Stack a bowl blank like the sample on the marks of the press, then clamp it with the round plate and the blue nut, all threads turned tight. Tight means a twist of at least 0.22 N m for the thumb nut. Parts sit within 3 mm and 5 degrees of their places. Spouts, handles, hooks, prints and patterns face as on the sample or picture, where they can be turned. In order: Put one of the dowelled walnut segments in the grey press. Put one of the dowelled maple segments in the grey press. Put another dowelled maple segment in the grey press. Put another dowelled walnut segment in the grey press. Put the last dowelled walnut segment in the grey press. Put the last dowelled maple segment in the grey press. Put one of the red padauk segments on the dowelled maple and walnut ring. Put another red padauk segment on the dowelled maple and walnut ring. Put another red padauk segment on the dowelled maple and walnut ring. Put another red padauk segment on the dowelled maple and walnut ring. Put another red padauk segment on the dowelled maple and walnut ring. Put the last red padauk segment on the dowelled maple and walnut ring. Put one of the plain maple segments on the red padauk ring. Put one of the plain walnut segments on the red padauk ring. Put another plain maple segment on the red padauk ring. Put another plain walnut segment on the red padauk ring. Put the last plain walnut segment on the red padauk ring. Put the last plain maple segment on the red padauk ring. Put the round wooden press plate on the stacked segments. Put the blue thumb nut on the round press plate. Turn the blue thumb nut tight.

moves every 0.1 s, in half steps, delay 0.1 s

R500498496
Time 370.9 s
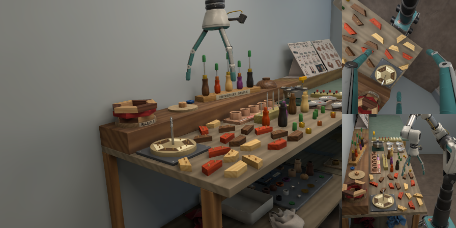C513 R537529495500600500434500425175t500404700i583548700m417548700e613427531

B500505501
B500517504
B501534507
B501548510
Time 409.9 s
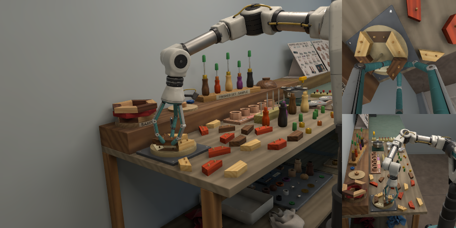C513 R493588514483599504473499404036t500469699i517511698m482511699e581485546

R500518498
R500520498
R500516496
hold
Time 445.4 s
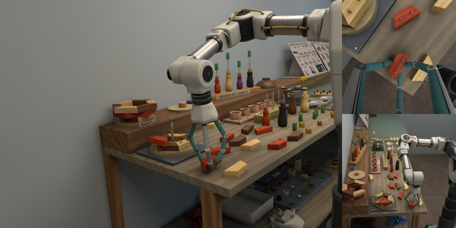C513 R524592481510599512575500433036t500470699i518512699m483512699e570488536

R424442591500552500500e520480518
R418442599500556500500
R418444601500556500500
R424452597500554500500
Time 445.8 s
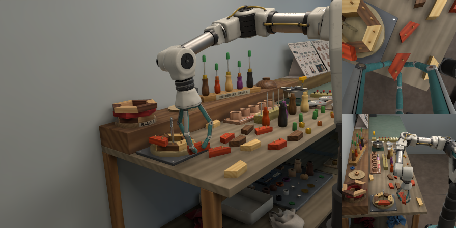C513 R513584495513599508555500416036t500470699i518512699m483512699e572486538

R430460589502550500500
R441472573502540500500
R455484553502530500500
R475494530502518502500
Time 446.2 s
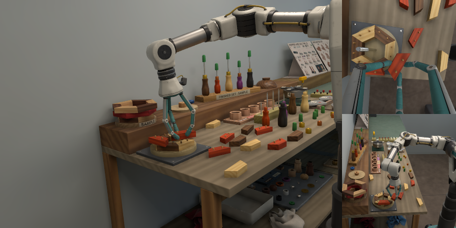C513 R502578509516599504531499405036t500470699i518512699m482512699e571486537

hold
R496498502
hold
hold
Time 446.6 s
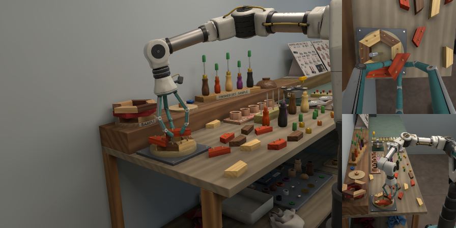C513 R499578512515599504525500403036t500470699i518512699m482512699e571487537

hold
R500508496500500498500
R498518496
R496526496
R496526498500498498500
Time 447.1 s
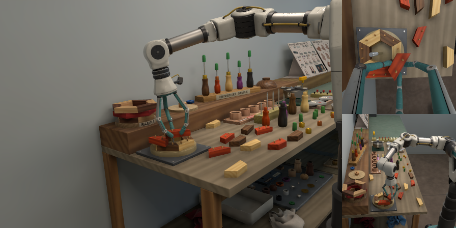C513 R499581512516599504525500403036t500470699i518512699m482512699e570488536

R498522500
R500520500
R500522498
R500526496
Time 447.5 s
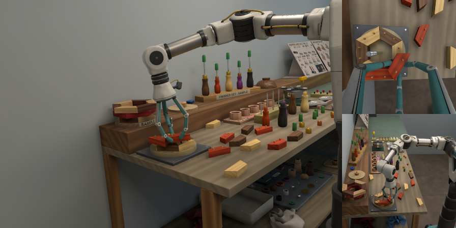C513 R498584512516599504526499403036t500470699i518512699m482512699e569491535

R500520496
hold
hold
hold
